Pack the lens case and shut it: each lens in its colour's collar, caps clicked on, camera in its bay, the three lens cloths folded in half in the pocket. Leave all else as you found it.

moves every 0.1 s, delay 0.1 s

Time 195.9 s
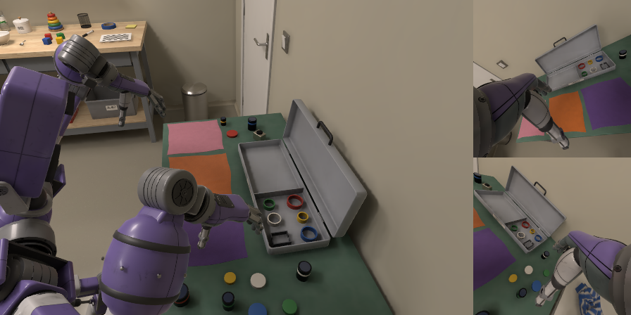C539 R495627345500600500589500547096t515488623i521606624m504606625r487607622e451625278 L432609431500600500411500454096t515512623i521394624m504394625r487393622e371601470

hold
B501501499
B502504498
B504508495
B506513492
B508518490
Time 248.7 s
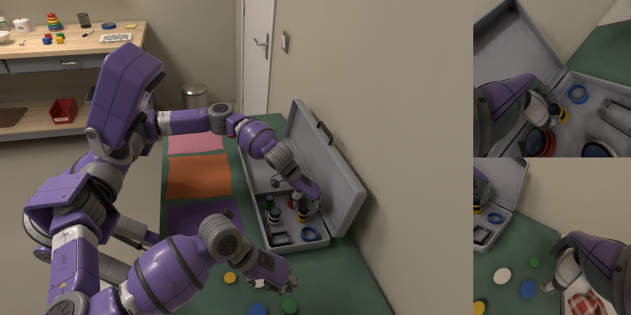C539 R518663335500600500600500490058t515510625i524584626m506583626r490541566e430634301 L556687410500600500403500526020t514473624i524437625m506438625r490457555e486640477

L500506500
L500505500
L500505500
hold
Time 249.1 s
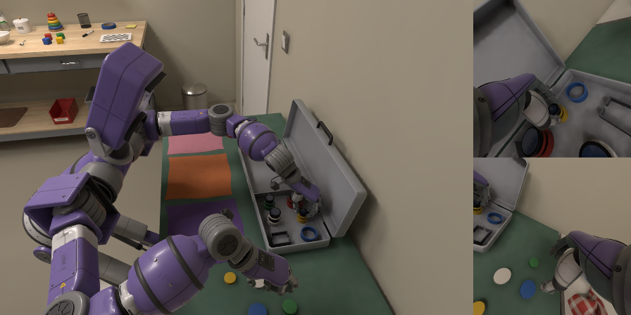C539 R518663335500600500600500490058t515510625i524584626m506583626r490541566e430634301 L556689410500600500403500526020t514473624i524437625m506438625r490457555e486641477

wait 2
L500501500t501493499i499504499m500502499
Lt500501500i500501500m500501500
Li500499500m500499500
Lt500501500i500498500m500498500
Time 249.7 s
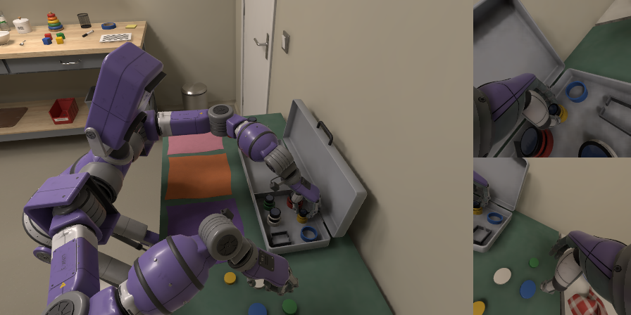C539 R518663335500600500600500490058t515510625i524584626m506583626r490541566e430634301 L556689410500600500403500526022t514475624i524436625m506437625r490457555e486641477

Lt500501500i500498500m500497500
Lt500503500i500497500m500497500
Lt501507500i500492500m500491500r500501504
Lt501505500i500492500r500503506
Lr500503507
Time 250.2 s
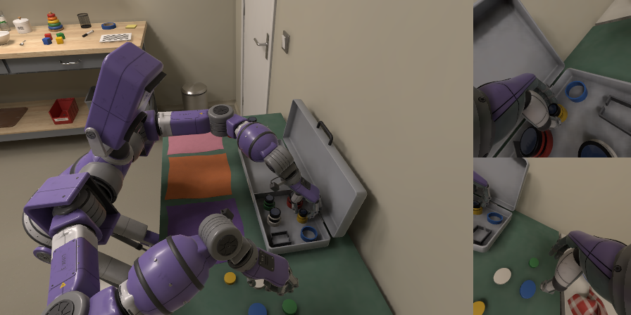C539 R518663335500600500600500490058t515510625i524584626m506583626r490541566e430634301 L556690410500600500403500526031t514478624i524431625m506432625r490458556e486641477

Lr500501506
Lm501499500
Lr500499502
Lr500500501
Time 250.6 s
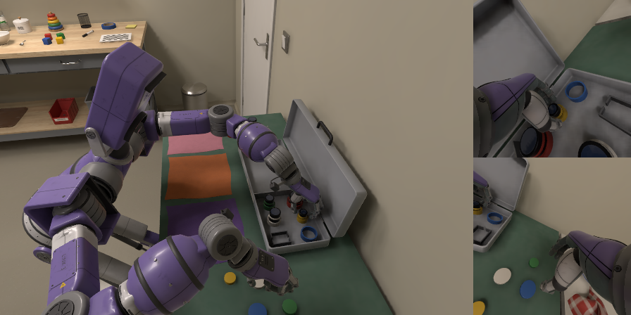C539 R518663335500600500600500490058t515510625i524584626m506583626r490541566e430634301 L556690410500600500403500526040t515481624i524426625m506426625r490460565e486641477

Lr500500501
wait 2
L500487500t500505500i500494500m500494500
L500474502t500509500i500491500m500491500
L498463509
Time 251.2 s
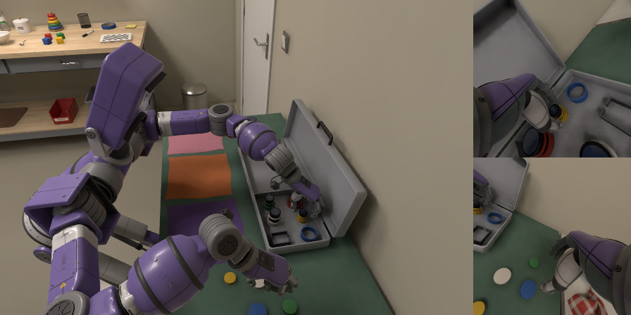C539 R518663335500600500600500490058t515510625i524584626m506583626r490541566e430634301 L556687410500600500403500526046t515484624i524423625m507422625r490460566e486641477

L495463519500499501500
L491475533500497501500e493484530
L488489544500496500500
L487498551500495500500
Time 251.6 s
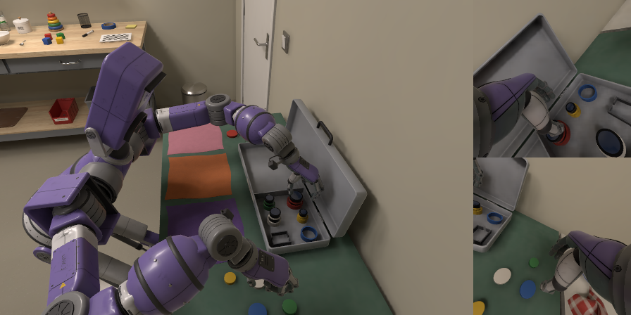C539 R518663335500600501600500490058t515510625i524584626m506583626r490541566e430634301 L554674420500600500403500524057t515490624i524417625m507417625r490460566e485634484

L487499552500495501500
L486499551500495501500
L486499551500496501500e479501542
L486500552500496500500e477501540
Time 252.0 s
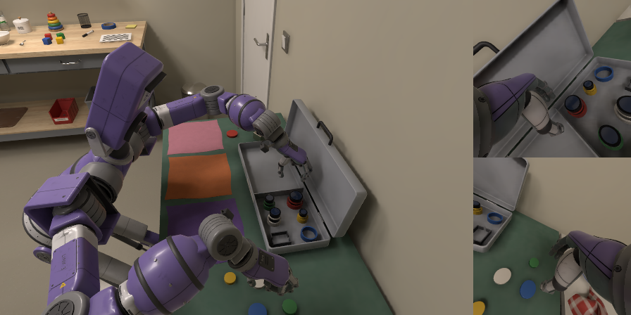C539 R518663335500600501600500490058t515510625i524584626m506583626r490541566e430634301 L548674441500600499401501517058t515490624i524417625m507417625r490460566e479635502

L487499552500496500500e475499537
L487499551501495501500e474500534
L486500551501495501500
L486500551500495501500
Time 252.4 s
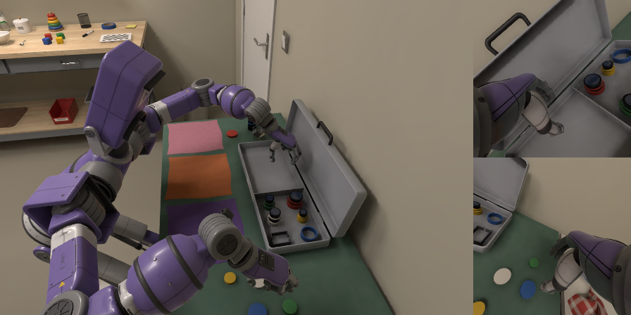C539 R518663335500600501600500490058t515510625i524584626m506583626r490541566e430633301 L543674462500600500401500511058t515490624i524417625m507417625r490460566e468635518

L487499552500496500500
L486500552500496501500
L487499550500496501500
L487499550500495500500
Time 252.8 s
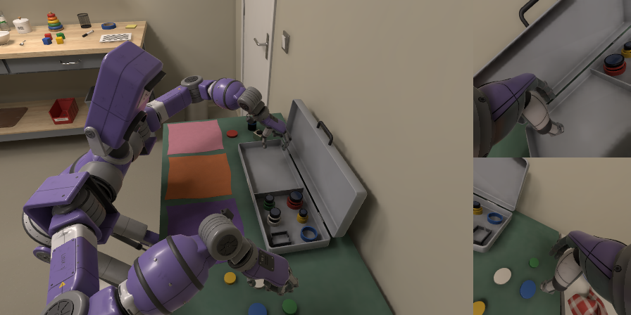C539 R518663335500600500600500490058t515510625i524584626m506583626r490541566e430634301 L537673483500600499400500504058t515490624i524417625m507417625r490460566e456637530

L487499551500495500500
L486499550500495500500
L486499551500495501500
L487499551501496501500
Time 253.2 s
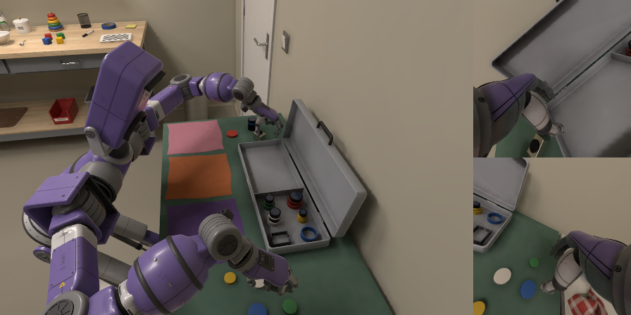C539 R518663335500600500600500490058t515510625i524584626m506583626r490541566e430634301 L532673504500600499400500498058t515490624i524417625m507417625r490460566e444639538

L487499552501496500500
L487499550500496500500
L486499550500495500500
L487499551500495500500
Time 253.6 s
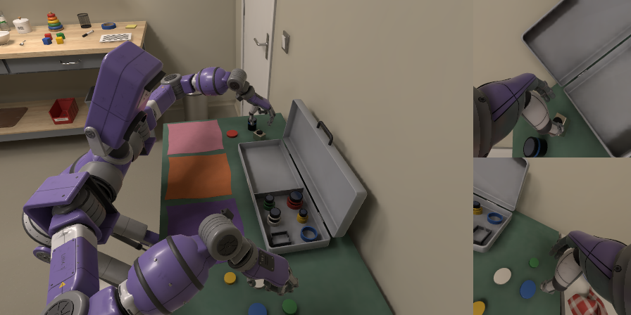C539 R518663335500600500600500490058t515510625i524584626m506583626r490541566e430634301 L526672525500600500400500492058t515490624i524417625m507417625r490460566e433641543

L487500550500495500500
L487504549500496500500
L487510546500496500500
L492523531
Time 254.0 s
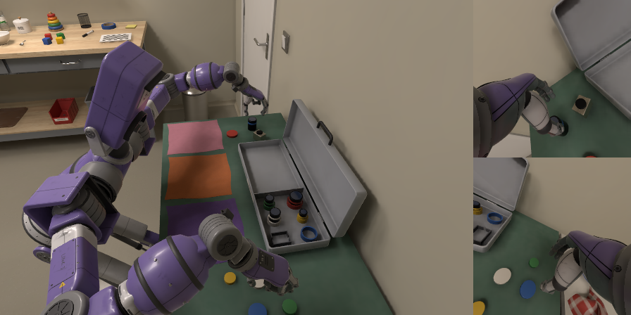C539 R518663335500600500600500490058t515510625i524584626m506583626r490541566e430634301 L521673545500600499401500485058t515490624i524417625m507417625r490460566e425642545

L496533515501498500500
L499533504
L500526501
L500516500
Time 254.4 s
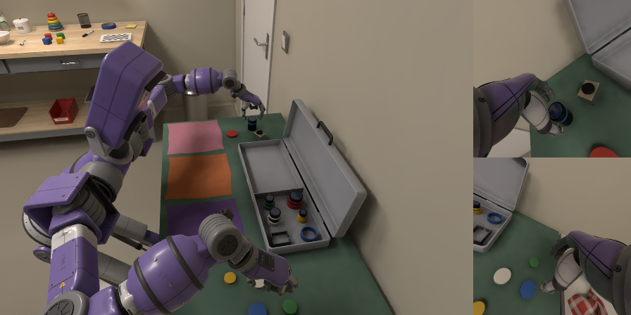C539 R518663335500600500600500490058t515510625i524584626m506583626r490541566e430634301 L519685552500600500401500483058t515490624i524417625m507417625r490460566e421643546

L500506500
hold
hold
Lt500496500i500503500m500503500
Lt500494500i500505500m500505500
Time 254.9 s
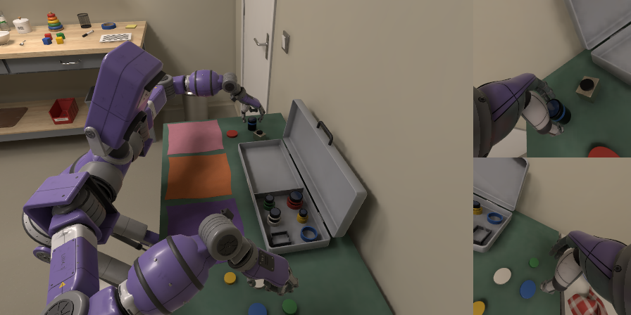C539 R518663335500600500600500490058t515510625i524584626m506583626r490541566e430634301 L519688552500600500401500483057t515490624i524417625m507417625r490460566e421643546

Lt500494500i500505500
Lt500495500i500505500m500505500
Lt500496500i500505500m500505500
Lt500496500i500505500m500505500
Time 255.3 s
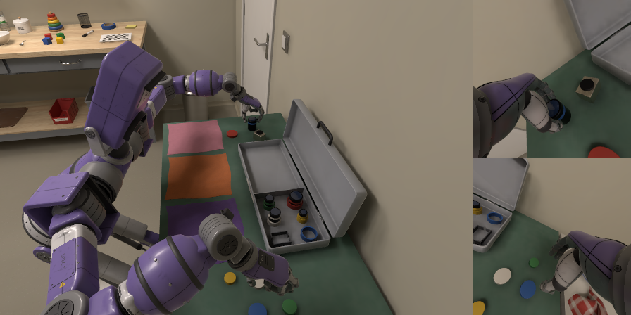C539 R518663335500600500600500490058t515510625i524584626m506583626r490541566e430634301 L519688552500600500401500483044t515483624i524424625m507423625r490460566e421643546

Lt500496500i500505500m500505500
Lt500496500i499500500m500505500
Li500502500m500501500
Lt501489498i499506499m499504499r500500498
Lt501482496i499510498m499508497r500500497
Lt501486497i499508499m500507498r500500497
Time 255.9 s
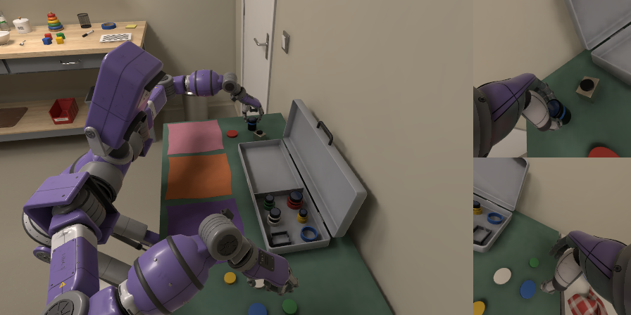C539 R518663335500600500600500490058t515510625i524584626m506583626r490541566e430634301 L519688552500600500401500483038t515480625i524427626m506427626r490460565e421643546

Lt501485497i499510498m500508498r500500497
Lt501484497r500500497
Lr500500497
Lr500499497
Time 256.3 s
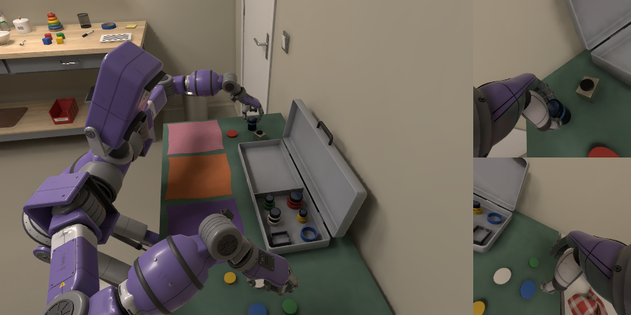C539 R518663335500600500600500490058t515510625i524584626m506583626r490541566e430634301 L519688552500600500401500483036t515479624i524427625m506428625r490460561e421643546

Lt502483496i499510498m500508497r500499497
L500498500t502482496m500509497
L500488500i499511498r500499498
L500474500t501481496
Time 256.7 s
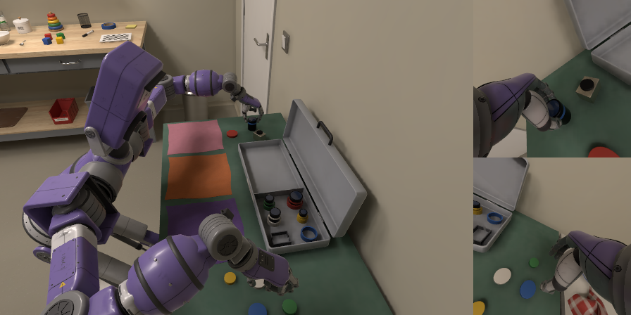C539 R518663335500600500600500490058t515510625i524584626m506583626r490541566e430634301 L519688552500600500401500483036t515479624i524427625m506428625r490459558e421643546

L500460499t501480495m500509497r500499499
L501453496t502478494i499512497m500510497r500499499
L505461482500502500500
L509475465500504500500
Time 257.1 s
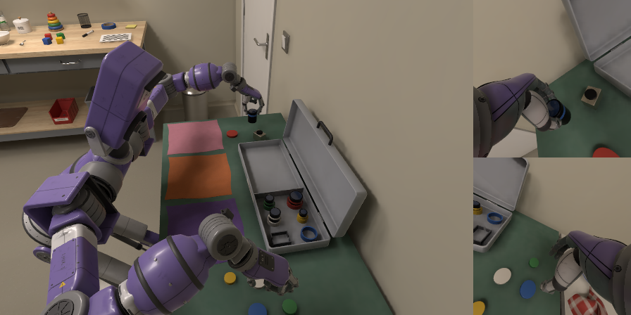C539 R518663335500600500600500490058t515510625i524584626m506583626r490541566e430634301 L519674551500600500401500483036t515479624i524428626m506428625r490457556e422642545

L512489453500505501500
L513496449500505500500
L512500449500505500500
L512500448500505500500
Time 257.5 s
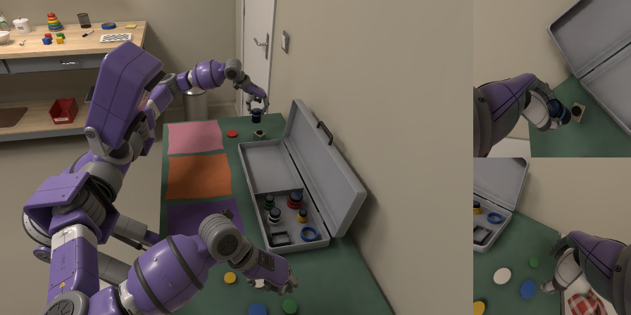C539 R518663335500600500600500490058t515510625i524584626m506583626r490541566e430634301 L524667532500600500401500490035t515479624i525428625m507428625r490457556e431641543

L513499449499505500500e524497493
L513499449499505500500e524496491
L512499449500505500500e526497489
L512500448500505500500e528498487
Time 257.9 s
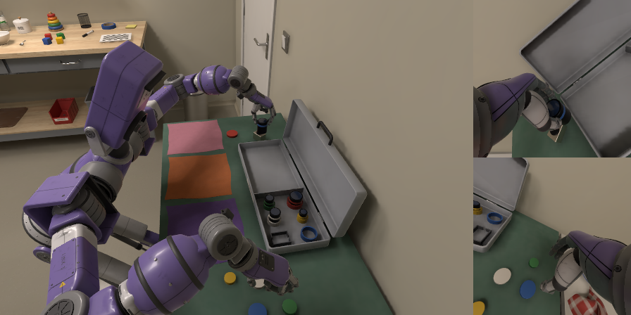C539 R518663335500600500600500490058t515510625i524584626m506583626r490541566e430634301 L529667514500600500400500496035t515479624i525428625m507428625r490457556e438640541

L513499449500505500500e529497485
L513499449500505500500
L512499449500505500500
L512499449499505500500
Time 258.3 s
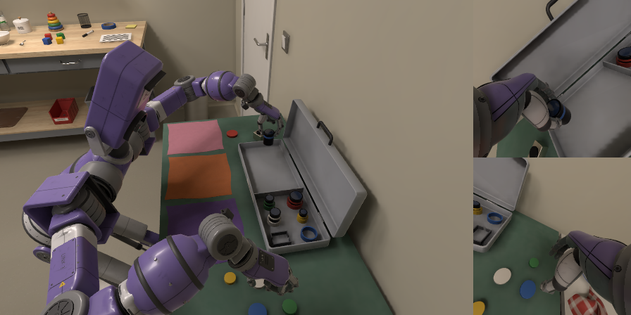C539 R518663335500600500600500490058t515510625i524584626m506583626r490541566e430634301 L534667492500600500400500503035t515479624i525428625m507428625r490457556e450639535

L513499448499505500500
L513500450500505500500e529494474
L512499449500505499500
L512499450500505499500
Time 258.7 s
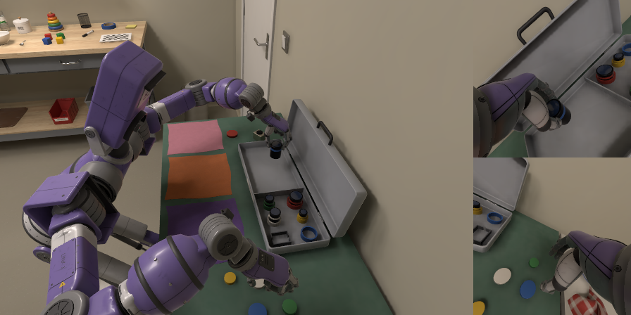C539 R518663335500600500600500490058t515510625i524584626m506583626r490541566e430633301 L539667471499600500400499510035t515479624i525428625m507428625r490457556e463639525

L512500450500505500500
L513500449500505500500
L512499449500504499500
L512499449500504499500t504478495i498512497e522495461
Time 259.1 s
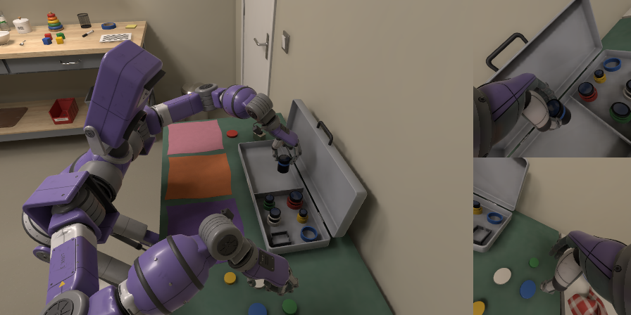C539 R518663335500600500600500490058t515510625i524584626m506583626r490541566e430633301 L544667450499600500401499517035t515479624i525428625m507428625r490457556e474638511

L512499449500505500500e519493460
L513499449499505500500e518494457
L513498449499505499500
L512499449500505499500
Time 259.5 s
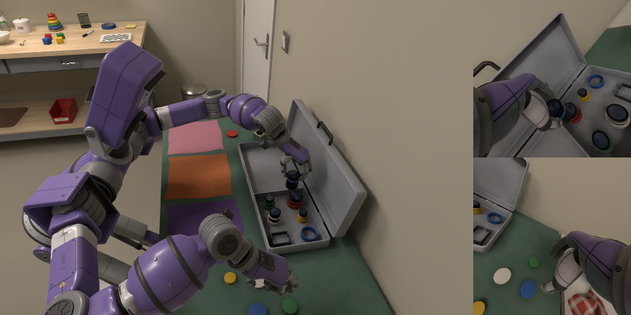C539 R518663335500600500600500490058t515510625i524584626m506583626r490541566e430634301 L549667429499600500403499523035t516479624i524428625m507429625r490457556e482635495

L512499450500505499500
L512500450500505499500
L513501449500505499500t501478494
L512504452500504499500
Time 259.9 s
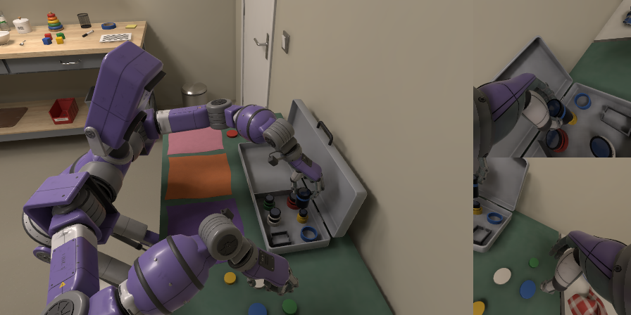C539 R518663335500600500600500490058t515510625i524584626m506583626r490541566e430634301 L554667409500600500405500530035t516479624i524428625m507429625r490457556e486635475

L508516466499503499500e499503465
L504528482
L502531495
L501526499
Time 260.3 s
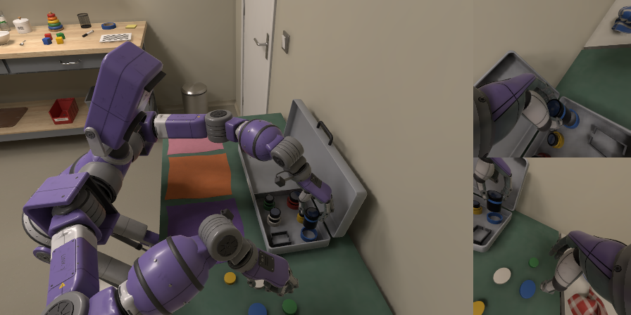C539 R518663335500600500600500490058t515510625i524584626m506583626r490541566e430634301 L558675394500600500406500535035t516479624i524428625m507429625r490457556e486638459

L500514500500500500500
hold
hold
hold
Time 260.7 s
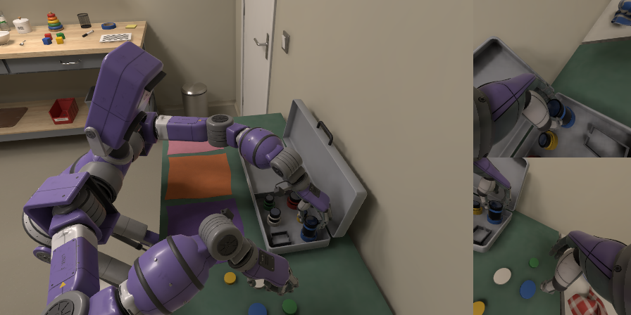C539 R518663335500600500600500490058t515510625i524584626m506583626r490541566e430634301 L558680393500600500406500535035t516479624i524428625m507429625r490457556e486640459

hold
L501500501
L503501501
L503502501
L501503500t500478494
L500503500
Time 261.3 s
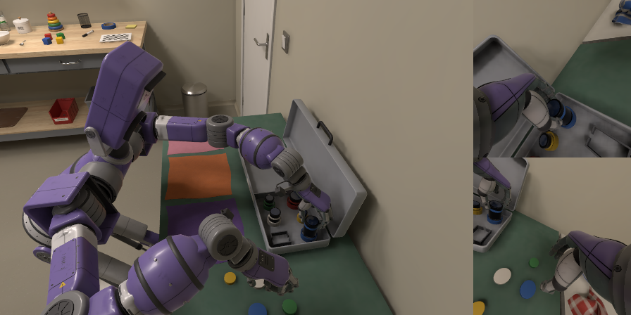C539 R518663335500600500600500490058t515510625i524584626m506583626r490541566e430634301 L559681394500600500406500535035t516479624i524428625m507429625r490457556e486641459

L500504500
L500504500
L500504500
L500504500
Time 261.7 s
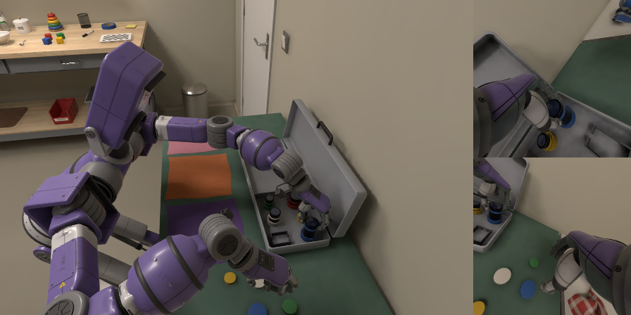C539 R518663335500600500600500490058t515510625i524584626m506583626r490541566e430634301 L559683394500600500406500535035t514479624i524428625m507429625r490457556e486642459

L500504500
L500504500
L500504500
L500504500
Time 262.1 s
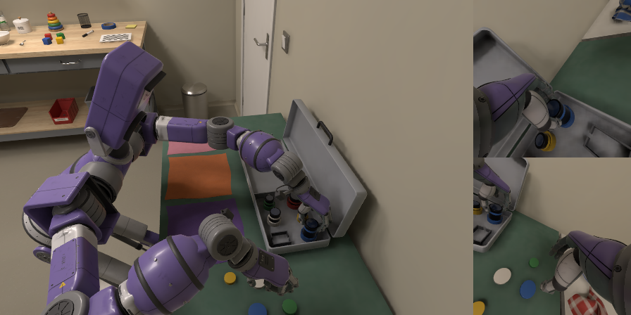C539 R518663335500600500600500490058t515510625i524584626m506583626r490541566e430634301 L559684394500600500406500535035t514479624i524428625m507429625r490457556e486643459

L500504500t503478495
L500502500
L499501500
hold
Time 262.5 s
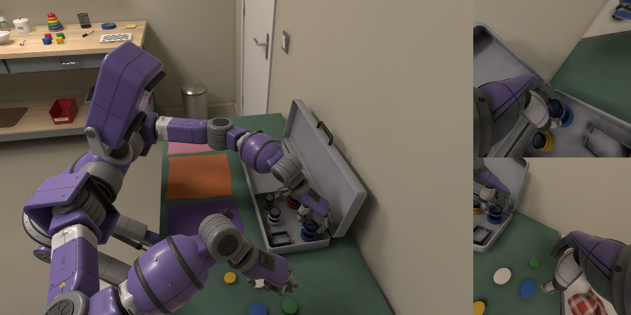C539 R518663335500600500600500490058t515510625i524584626m506583626r490541566e430634301 L559686394500600500406500535035t515479624i524428625m507429625r490457556e486644459

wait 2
L500501500t501489498i499506499m500505499
Lt499500500i500501500m500501500
Lt500501500i500499500m500499500
Lt500501500i500498500m500498500
Lt500501500i500498500m500498500
Lt500502500i500497500m500497500
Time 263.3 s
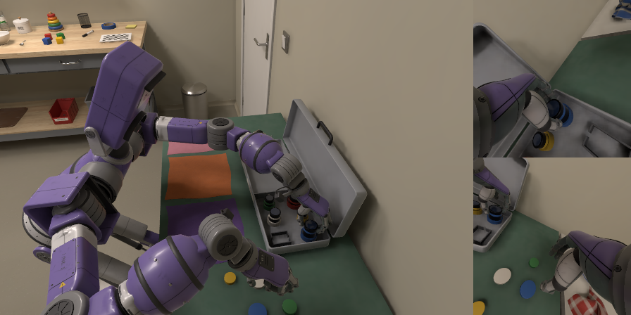C539 R518663335500600500600500490058t515510625i524584626m506583626r490541566e430634301 L559686394500600500406500535039t514481624i524426625m507427625r490457556e486644459

Lt501507500i500493500m500493500r500501504
Lt501506500i500495500r500501505
Lr500501505
Lt500501500r500501505
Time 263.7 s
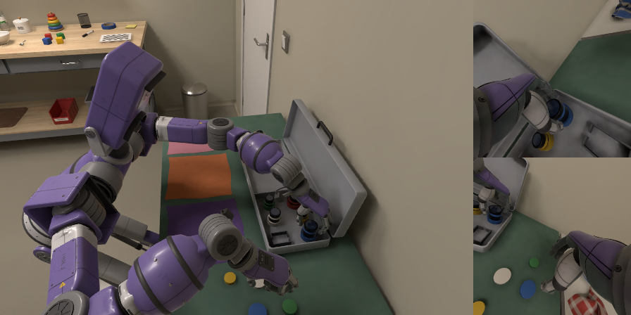C539 R518663335500600500600500490058t515510625i524584626m506583626r490541566e430634301 L559686394500600500406500535051t515487625i524420625m507421625r490458559e486644459

Lr500501505
Lr500501504
Li499499500
hold
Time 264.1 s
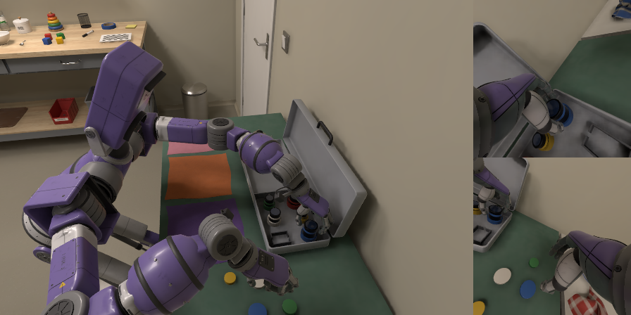C539 R518663335500600500600500490058t515510625i524584626m506583626r490541566e430634301 L559686394500600500406500535053t515488624i524420625m507419625r490460565e486644459

hold
R502502500t500503500i499497500m500497500 L500488500t500505500i500494500m500494500
R504504501t500506499i499499499m500497499 L499475502t500507500i500493500m500492500
R506506501500501500500t500502500 L495467512500499500500
R507506501t500502500i500499500m500498500 L489471524500497500500
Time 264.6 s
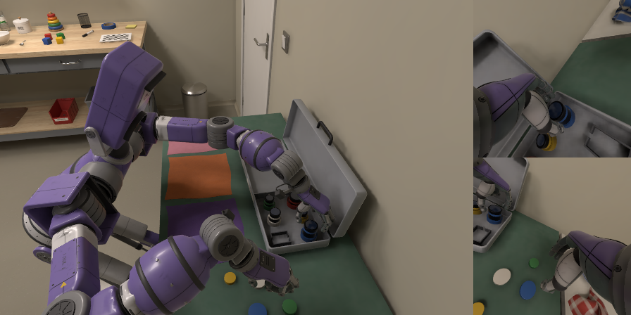C539 R519664335500600500600500490053t515513624i523582626m506581625r490541566e431634301 L559681394500600500406500535062t515492625i523414625m507414625r490460566e486641459

R508507502500501500500t500499500i500498500m500500501 L485482537500496500500e500490546
R508507502500501500500 L481493545500496501500e497495554
R508507501m500501500 L479500548500495501500e494500555
R508507501500502500500 L478502548500495501500e491503552
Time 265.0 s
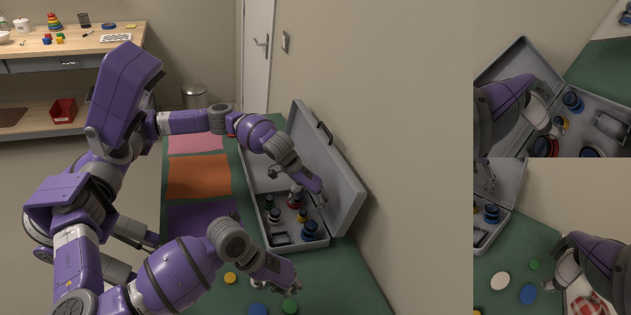C539 R522667335500600501599500489052t515514624i523581625m506580626r490541566e433634302 L553673407501600500405501530067t515495625i523412625m507412625r490460566e486637476

R509507501 L478502549501495501500e488502549
R509507501 L479500549500495501500e484503548
R508507501500501500500 L479500549500495501500e481502546
R508508501 L478501550500495501500e479502544
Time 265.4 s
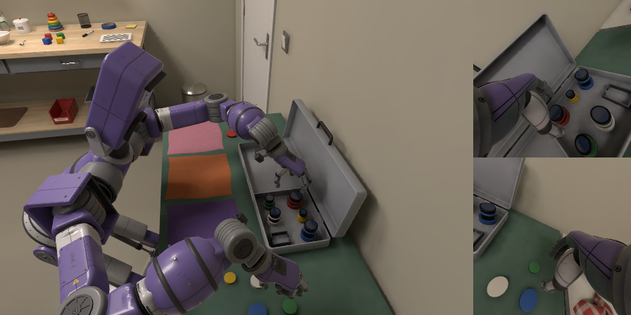C539 R526669336500600501599500487052t515513624i523580625m506581626r490541566e436635304 L544673426501600500403501523067t515495625i523412625m507412625r490460566e481638497

R508507501499501500500 L478501549500495501500e476500542
R508508501499501500500 L479501548500495501500
R508506501 L479500549501495501500
R508507502500501500500 L478501548501495501500
